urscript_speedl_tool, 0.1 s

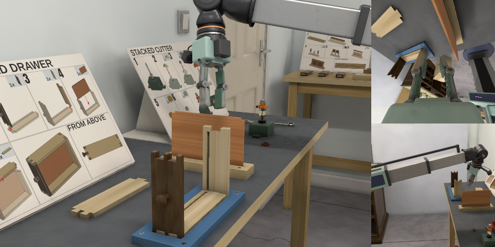R 58 180 962, 1 94 -34, 81 19 56, 30. Camera 354, 0 23 97, 100 0 0

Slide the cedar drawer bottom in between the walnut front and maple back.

speedl(in_tool([0.052, 0.042, -0.022, -0.29, 0.27, -0.53]), a=5)
rq_move(175)
